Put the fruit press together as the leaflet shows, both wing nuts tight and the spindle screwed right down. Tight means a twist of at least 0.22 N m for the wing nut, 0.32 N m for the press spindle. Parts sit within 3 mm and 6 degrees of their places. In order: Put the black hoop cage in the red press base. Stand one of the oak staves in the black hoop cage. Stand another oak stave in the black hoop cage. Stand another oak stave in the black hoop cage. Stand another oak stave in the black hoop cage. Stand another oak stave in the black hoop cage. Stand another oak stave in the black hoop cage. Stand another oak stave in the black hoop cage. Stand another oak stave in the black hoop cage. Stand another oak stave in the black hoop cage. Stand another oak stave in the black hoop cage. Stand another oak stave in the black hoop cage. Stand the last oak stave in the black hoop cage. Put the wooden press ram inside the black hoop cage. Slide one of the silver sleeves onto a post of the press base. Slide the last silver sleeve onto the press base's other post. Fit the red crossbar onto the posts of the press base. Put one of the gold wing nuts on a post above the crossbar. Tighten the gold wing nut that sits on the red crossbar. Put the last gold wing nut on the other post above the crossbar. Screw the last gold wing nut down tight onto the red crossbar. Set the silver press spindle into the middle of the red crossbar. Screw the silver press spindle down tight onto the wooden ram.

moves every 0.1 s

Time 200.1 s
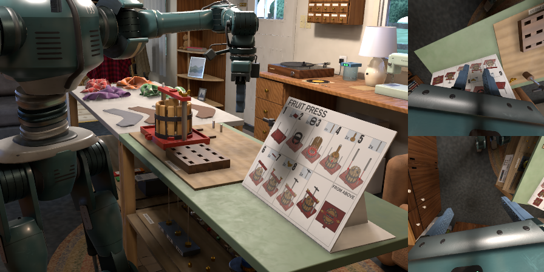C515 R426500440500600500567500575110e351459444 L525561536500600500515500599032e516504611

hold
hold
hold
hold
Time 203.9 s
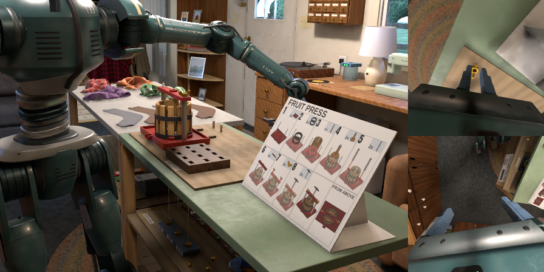C515 R426499440500600500567500574110e351459443 L575612600501600500430501429020e513519618

hold
hold
L500500500
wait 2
L500507500500499501500
L500514500
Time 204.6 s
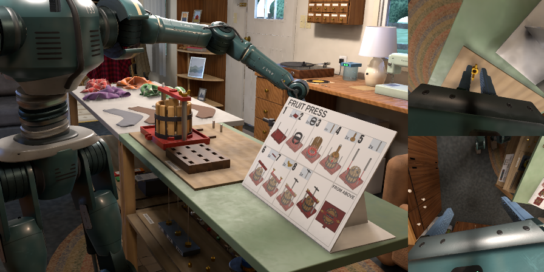C515 R425499440500600500567500574110e351459443 L576613600500600500430500428020e513520617

L500518499500499500500
L500517500
L500512500
L500507500
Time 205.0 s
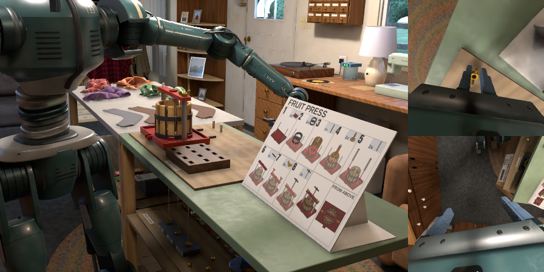C515 R426499440500600500567500574110e351459443 L576619600500600500431501428020e514524614

L500503499
hold
hold
L500500500500500500480
hold
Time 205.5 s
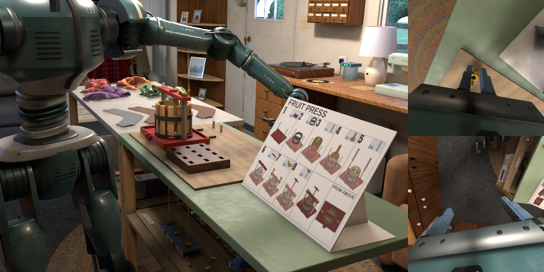C515 R426499440500600500567500574110e351459443 L576620600500600500431501428014e514524614

hold
hold
hold
hold
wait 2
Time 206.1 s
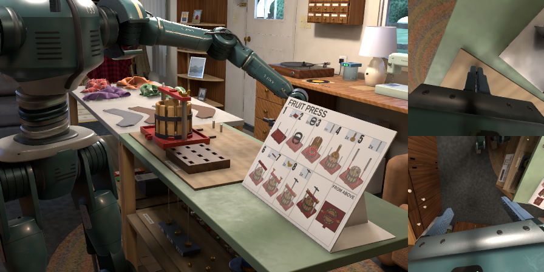C515 R426499440500600500567500574110e351459443 L576620600500600500431501428004e514524614

L500491500
L500480500
L500465501
L500453501
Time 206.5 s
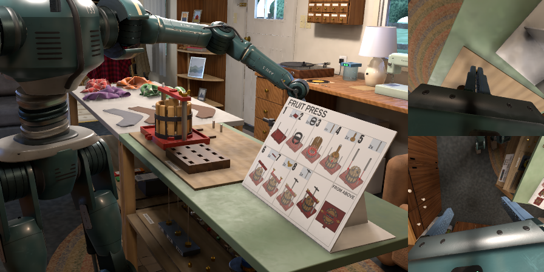C515 R426499440500600500567500574110e351459443 L576609600501600500431501428004e513520618

L501446500
L501445500
L500446500
L500449500
